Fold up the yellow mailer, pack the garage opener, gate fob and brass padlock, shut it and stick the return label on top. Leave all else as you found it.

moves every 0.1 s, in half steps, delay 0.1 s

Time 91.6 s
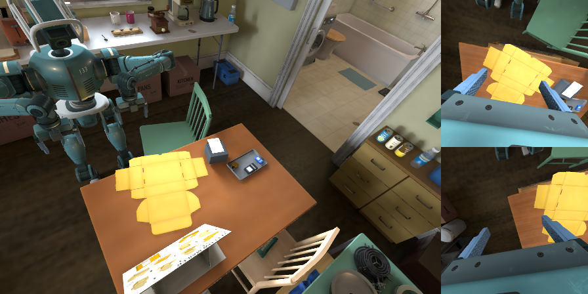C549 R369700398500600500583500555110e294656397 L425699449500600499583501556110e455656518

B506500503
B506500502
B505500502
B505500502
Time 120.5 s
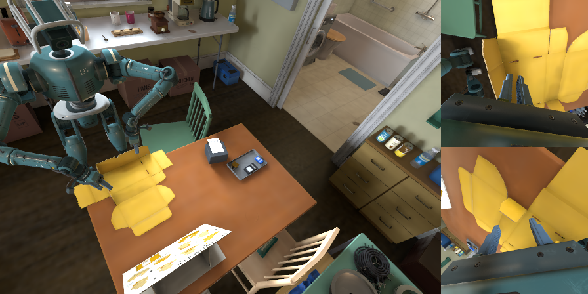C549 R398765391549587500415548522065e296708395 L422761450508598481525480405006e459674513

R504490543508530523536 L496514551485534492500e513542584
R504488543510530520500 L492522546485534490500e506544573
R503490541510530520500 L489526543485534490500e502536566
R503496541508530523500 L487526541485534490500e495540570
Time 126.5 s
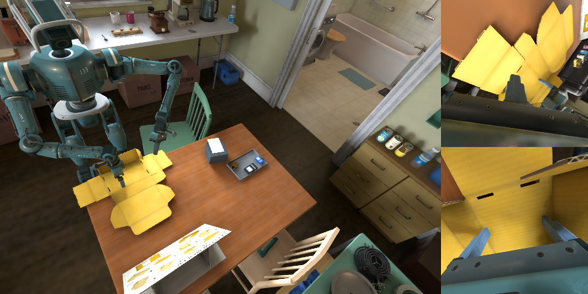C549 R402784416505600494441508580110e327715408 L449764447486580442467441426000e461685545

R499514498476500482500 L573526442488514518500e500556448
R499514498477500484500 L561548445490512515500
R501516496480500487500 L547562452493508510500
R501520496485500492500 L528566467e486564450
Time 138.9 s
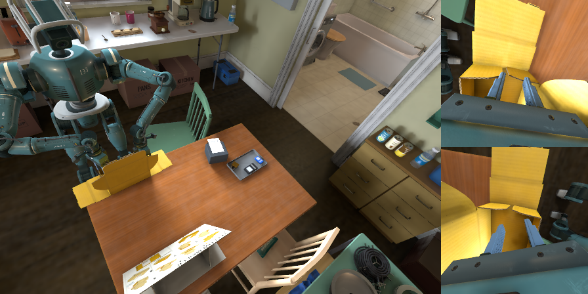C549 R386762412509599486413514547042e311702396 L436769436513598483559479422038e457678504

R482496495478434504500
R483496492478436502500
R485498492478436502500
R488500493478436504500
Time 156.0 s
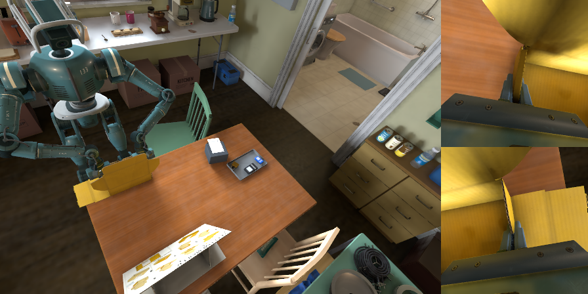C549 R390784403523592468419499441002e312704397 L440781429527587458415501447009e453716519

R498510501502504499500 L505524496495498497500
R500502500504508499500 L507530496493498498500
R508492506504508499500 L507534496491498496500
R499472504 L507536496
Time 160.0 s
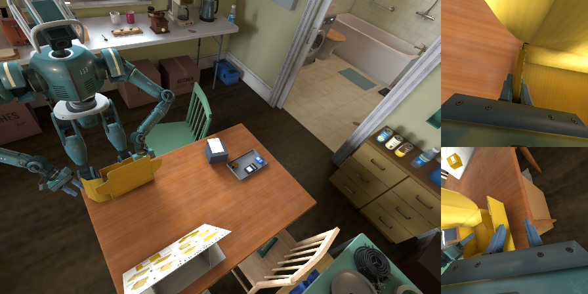C549 R369768385566573483429553454039e265695395 L441781428528587460418501443010e453716517

R558474529500500500500
R559486533
R562500535
R562510535500500500493
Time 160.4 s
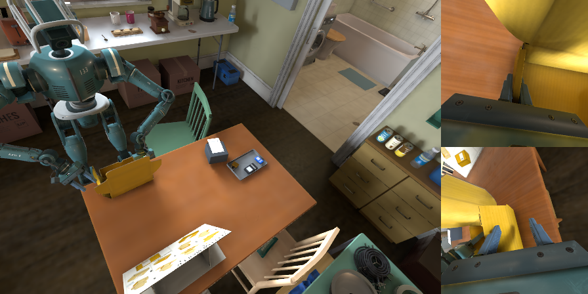C549 R381763391566573483429553454059e274695393 L441781428528587460417501444010e453716517

R557516534
R550522532
R542526524
R532526516
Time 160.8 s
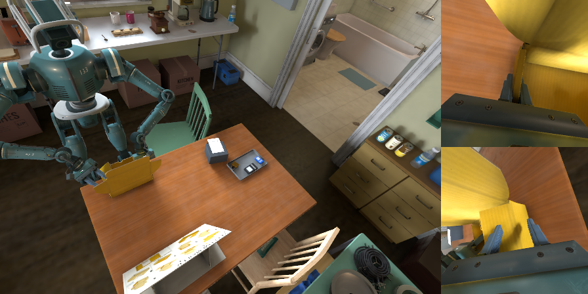C549 R392766398566573483429553454052e285700393 L441781428527587459417500445010e453716518

R521518509
R512510505
hold
hold
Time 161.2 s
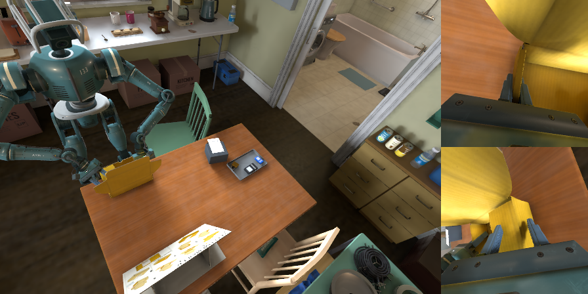C549 R395769400566573483429553454052e290703393 L441781428528587459417501445010e453716518

R512508497501496502497
R519512495499490504496
R517520493494492510500
R512526497490496515500
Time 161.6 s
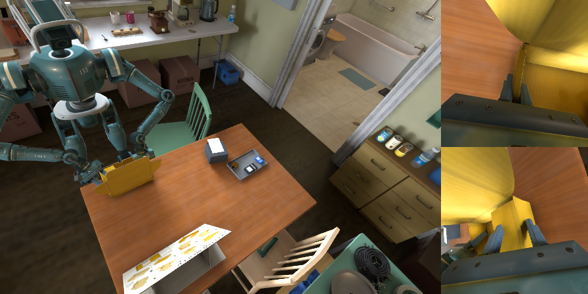C549 R397770399565574485430552451048e292703393 L441781428529587460417502444010e453716517

R508536498485500521500
R506538498484500523489
R504546499484500525500
R506550500486500525500
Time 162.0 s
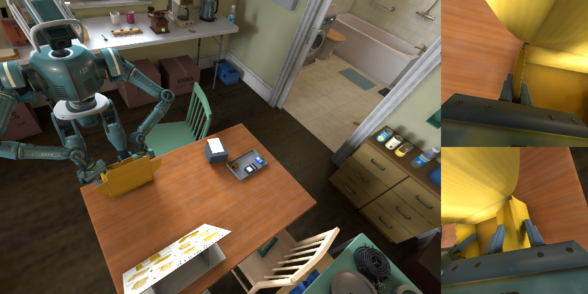C549 R397772399553581474423533446038e301700393 L441781428529587460418502443010e453716517

R506554500486500525500
R504538501486498523500
R501528502486498523500
R499526498486500525500
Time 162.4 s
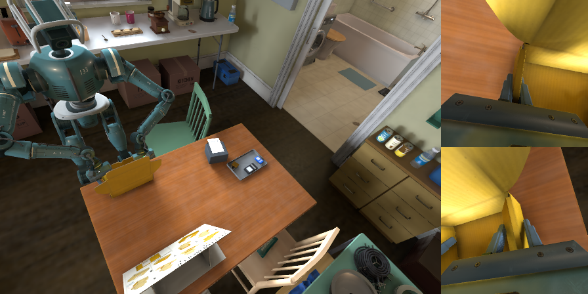C549 R397779399540585466419515443037e309701395 L441781428528587460417501444010e453716517

R497524497486500525500
R496522495488500522497
R494524493490500515500
R494526493494500508489
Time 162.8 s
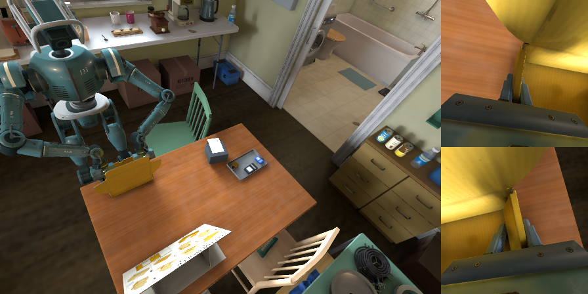C549 R396782398526587457418496443035e318701398 L441781428528587460416501445010e453716518

R494524493
R495520495500498500490
R494516493500498500490
R493514491501498498490
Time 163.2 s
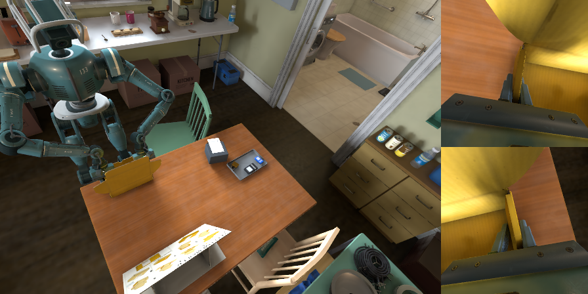C549 R395782397524587457418495443022e319700398 L441781428528587460416501445010e453716517

R494512493503498495490
R494512493502498493491
R496512493501498496492
R496512495499498498493
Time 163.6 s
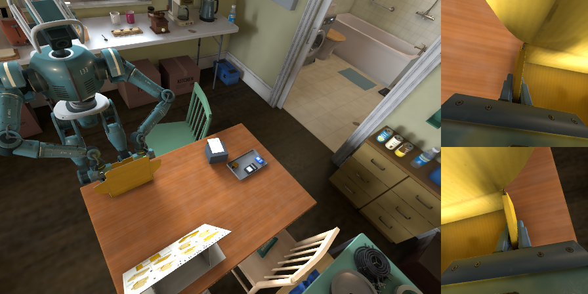C549 R394782397528587460418501443011e315701397 L441781428528587460416501445010e453716517

R499512496498498501495
R499512496498498501495
hold
hold
R501518496498500499500e505504503
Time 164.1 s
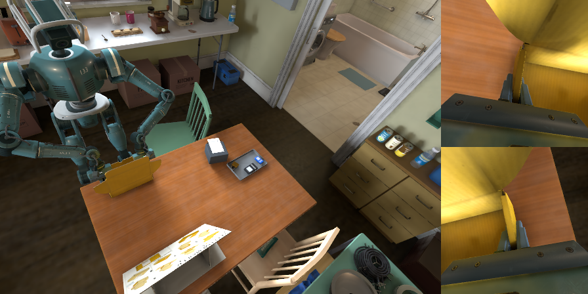C549 R394782397529587460418500443008e315701397 L441781428528587460416501445010e453716517

R503526495495500497500
R502532493493500496500
R504538493
R504538491492500494500
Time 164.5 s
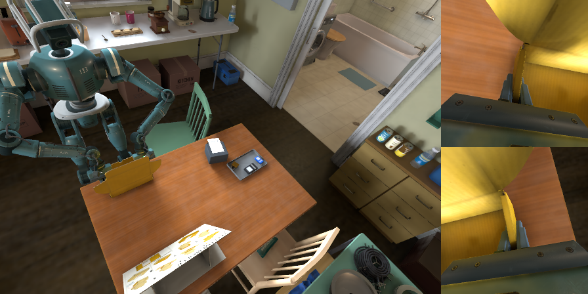C549 R394782397528587460418500443008e315700397 L441781428528587460416501445010e453716517

R504540491492500494510
R504540491492500492505
R504540491490500493500
R504540491490500493500
R504536491490500493494
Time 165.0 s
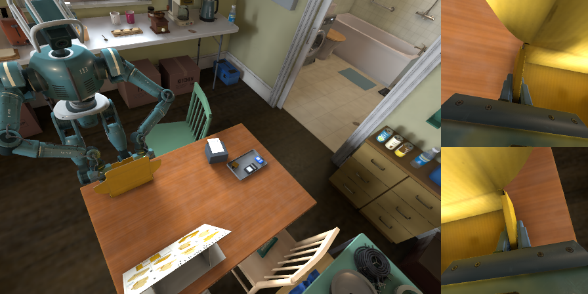C549 R394783397529587460418500442013e316700397 L441781428528587460416501445010e453716517

R501528489492502494486
R502522493495500495500
R502516493497500497500
R501512496499500498500
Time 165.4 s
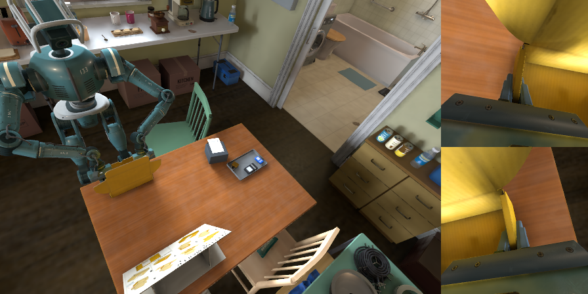C549 R394783397529587460418500442009e315700397 L441781428528587460417501445010e453716517

R501510496
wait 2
R503506497500500500500 L501514502498502501500
R503498497 L502500499500500500500
R503478497 L504478499
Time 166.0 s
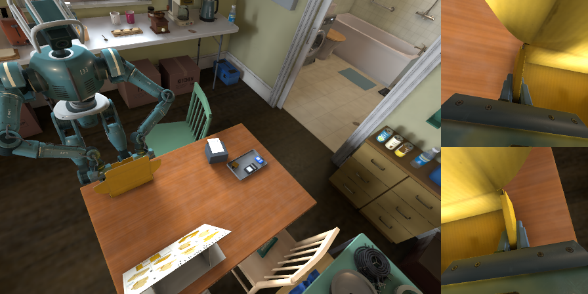C549 R394783397528587460418500442009e315700397 L441781428528587460417501445010e453716518

R501452498 L501454498
R493430491 L493432491
R484422482 L484424482
R477420469 L477420469
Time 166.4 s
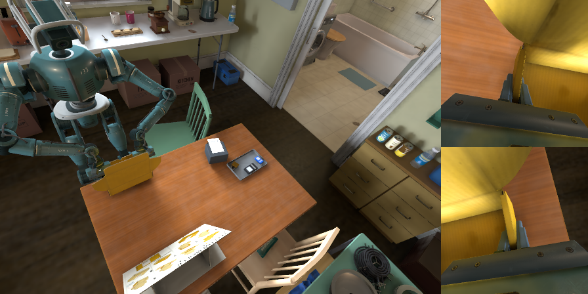C549 R394774396529587460418500442009e313695395 L441773427528587459417501445010e455713517

R473422464 L473422464
R470424461 L470424461
R470422461e454448490 L470424461e498486469
R471426463 L470426461e492468450
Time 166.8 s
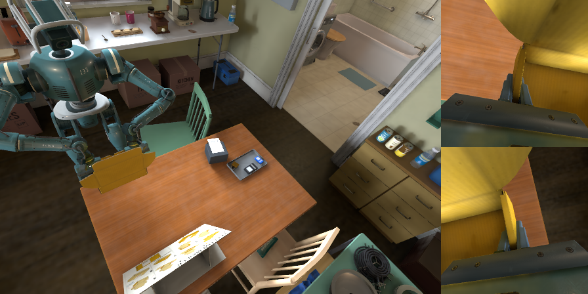C549 R389757389529587460418500442009e304685392 L436756420528587460417501445009e454708509

R473430464 L473430464
R477444471 L479444469
R484458480 L483460478
R493478490 L493480490
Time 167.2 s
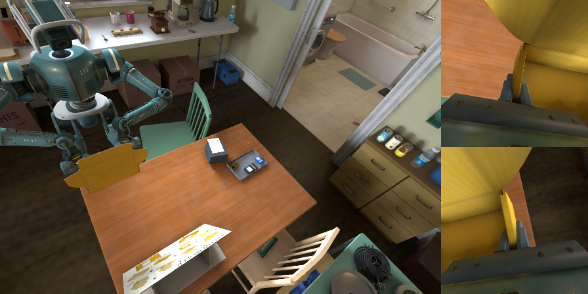C549 R383743381528587460418500443009e295677391 L430741413528587460417501445009e452702499

hold
hold
L500502500
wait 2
R498500501 L498500501
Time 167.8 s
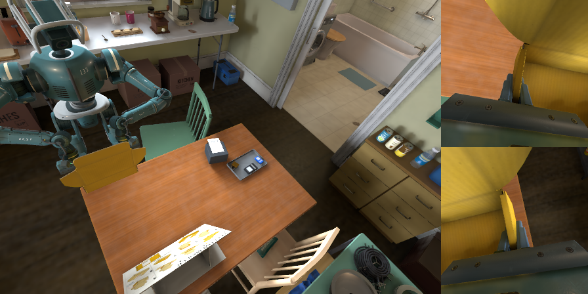C549 R382740380528587460418500443009e294675391 L429739411528587460417501445009e452700497

hold
R498500501 L498500501
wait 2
B497500500
B487499498
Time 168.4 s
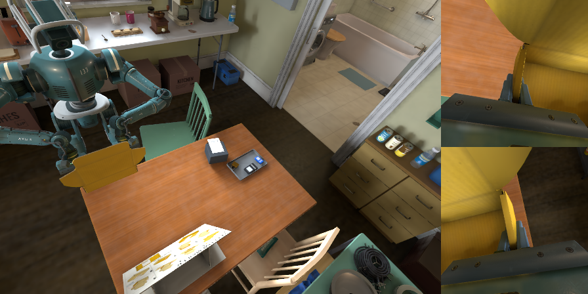C549 R382740380528587460418500443009e293675391 L429739411528587460417501445009e452700497

B473498495
B458497491
R497496505 B447496489
B440496488
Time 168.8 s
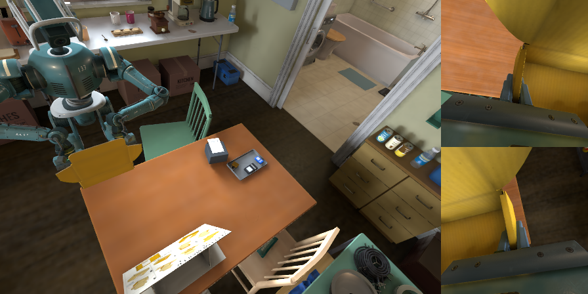C549 R374740387527587459417500444009e286675399 L421739418527587459416501446009e445700503

B438496488
B438496488
B442496489
B450496490
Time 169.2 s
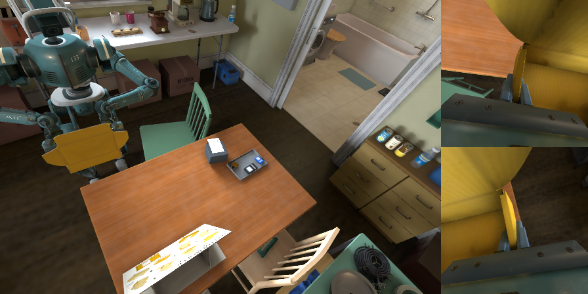C549 R354740406526587458415500447009e266675421 L402739435526587458414501449009e430700520

B462497492
B476498495
B490500498
B493502495
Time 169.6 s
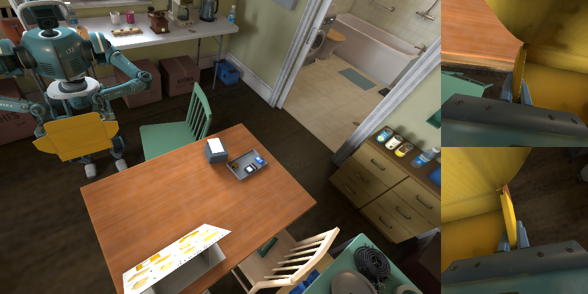C549 R340740419525587457414500449009e254675436 L390738447525587457413501451009e419700531

B486506488
B474511478
B462516469
B453520461
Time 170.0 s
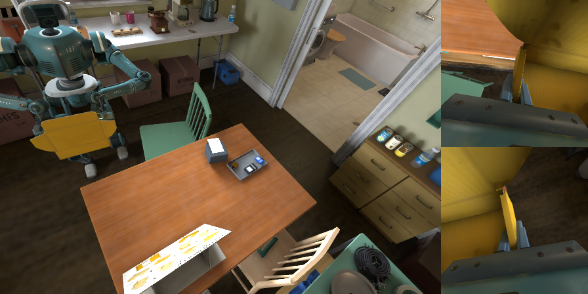C549 R336740423524587457412500452009e249675444 L386739450523587457411501454009e418700533

B446523456
B441525452
B438527449
B438527448
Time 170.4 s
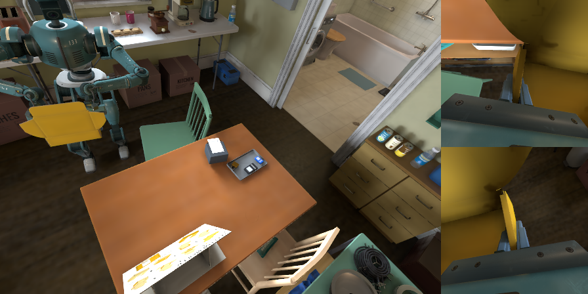C549 R317740443518587454407500463009e234675474 L370739463518587454406501465009e412700542

B440526450
B444524453
B449522458
B457519464
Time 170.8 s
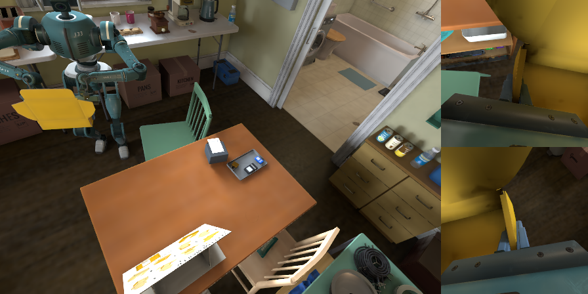C549 R298740470511587452403500477009e220675512 L354739482511587452402501479009e407700553

B466514472
B477509480
B488505490
L499502498 B495504496
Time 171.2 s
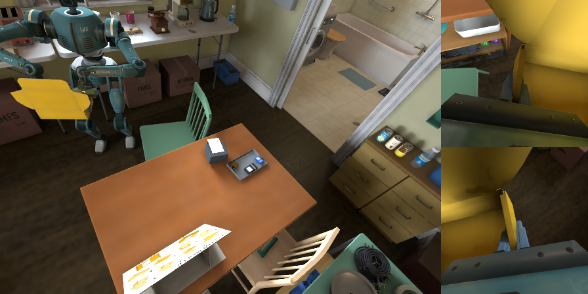C549 R290740487507587451401500486009e215675535 L346739494507587451401501488009e405700560

B493507496
B486513490
B478521485
B472528481
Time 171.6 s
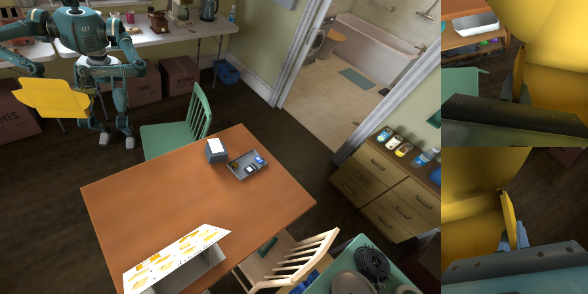C549 R289740490506587451401500487009e217675541 L346739496506587451401501490009e406700562

B467532478
B465535476
B464536475
B465535475
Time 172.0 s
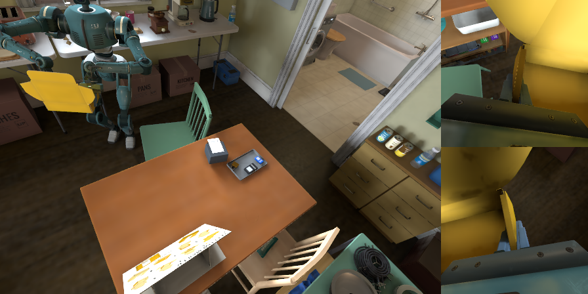C549 R292740506503587451400500493009e223675561 L349739508503587451400501496009e413700570

B467532477
B471528480
B477523484
B484517488
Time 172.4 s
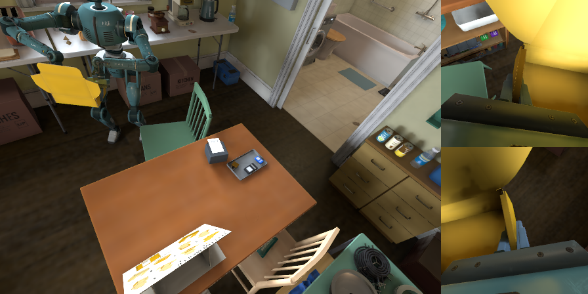C549 R296740522500587451400500500009e230675581 L353739521500587451400501502009e421700578

B491509494
B497503498
B499502500
B497504499
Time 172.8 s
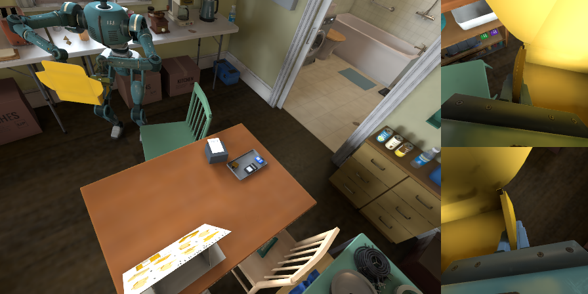C549 R298740528499587451400500502009e234675588 L355739525499587451400501505009e424700581

B494508499
B492512498
B491515498
B489517497
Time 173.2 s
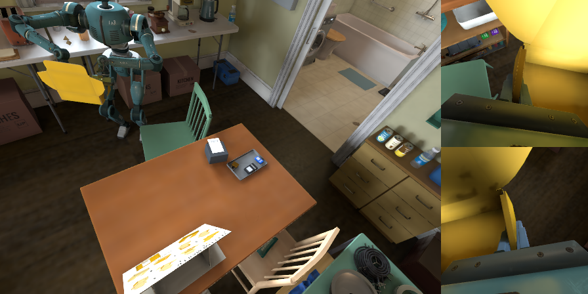C549 R301740529499587451400500503009e236675590 L357739527499587451400501505009e427700582

B488519497
B486522496
B484525496
B483527496
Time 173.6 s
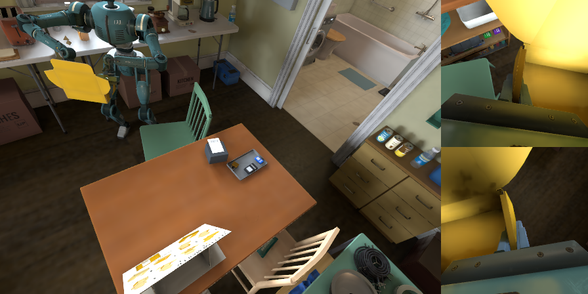C549 R308740534498587451400500504009e244675596 L364739531498587451400501506009e434700586

B482529496
B481531495
B479533495
B478535494
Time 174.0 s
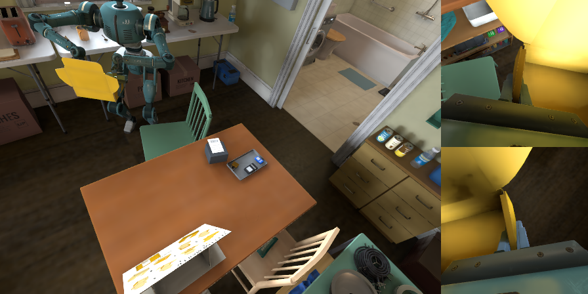C549 R318740542498587451400500505009e255675604 L375739538497587451400501507009e446700591

B477536494
B476537494
B475539494
B475540494
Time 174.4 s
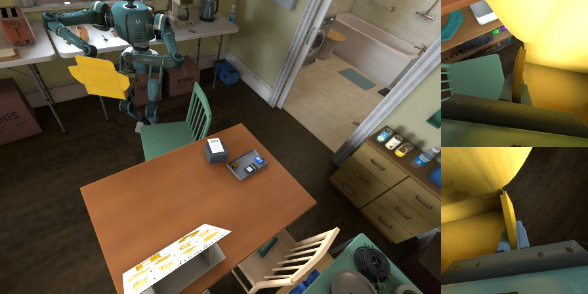C549 R332740551497587451400500507009e270675614 L388739546497587451400501509009e460700599

B475541494
B474541494
B474541493
B474541493
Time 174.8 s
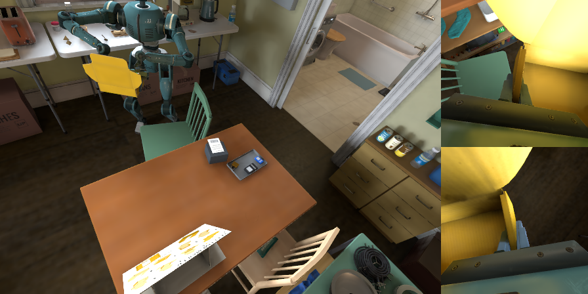C549 R347740561496587451400500508009e286675625 L404739555496587451401501511009e476700606

B474541493
B474541494
B474541494
B475540494
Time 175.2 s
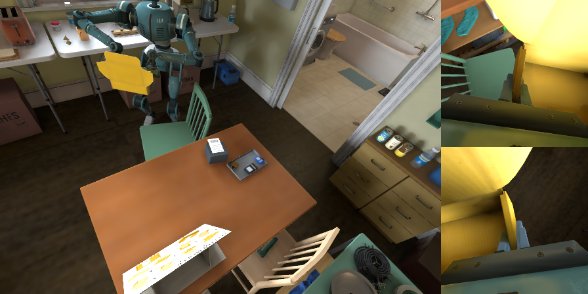C549 R363740571495587451401500510009e303675637 L419739564495587451401501513009e493700614

B476539493
B476538494
B477537494
B478535495
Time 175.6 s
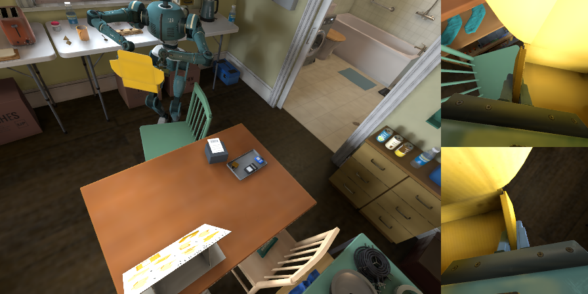C549 R378740580494587451401500512009e320675647 L434739572494587451401501514009e509700620

B479533495
L498500501499502498500 B480531495
B481529495
B483527496
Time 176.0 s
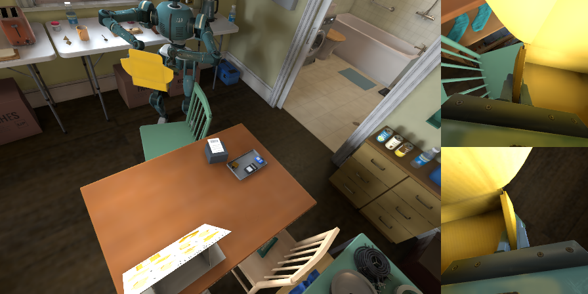C549 R392740587493587451401500514009e334675655 L447739579493587451401501516009e523700626

B484525496
B486523496
B487520497
B489517497
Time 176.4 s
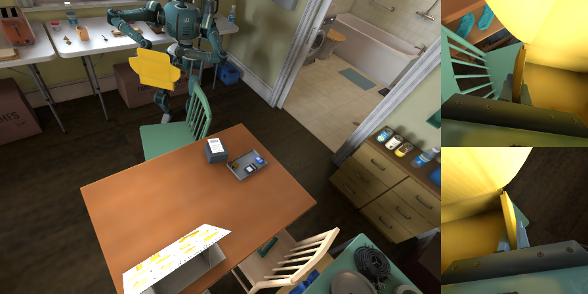C549 R402740593493587451401500515009e345675662 L457739584493587451401502517009e533700630

B491514498
B493512498
B495509499
B496506499
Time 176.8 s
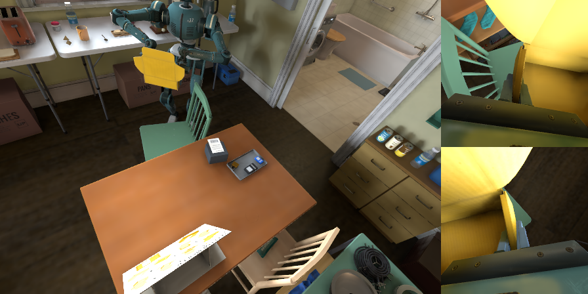C549 R408740596492587451401500515009e352675665 L463739587493587451402502518009e539700632

hold
B499501499
B500503499
B500507498
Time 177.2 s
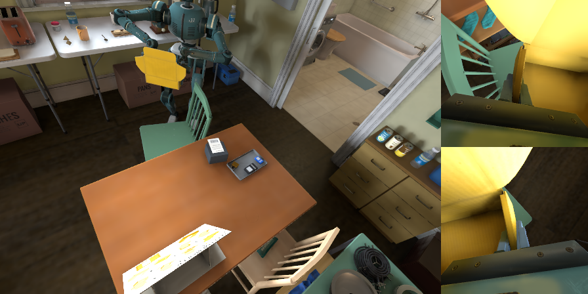C549 R409740597492587451401500516009e353675666 L465739587493587451402502518009e541700633

L502500499 B499510497
B498513496
B498516495
B498519494
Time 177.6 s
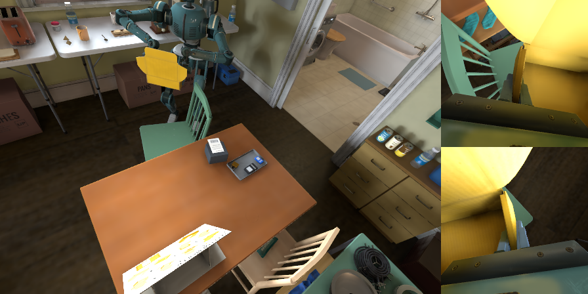C549 R412740597492587451401500517009e356675667 L467739587492587451402502519009e544700632

B498522493
B497525492
B497527491
B497529490
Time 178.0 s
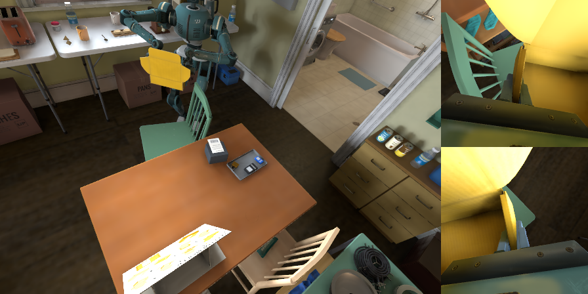C549 R418740598491587452402500519009e364675668 L473739586491587451402502521009e551700630

B497531489
B497534489
B497535489
B496537488
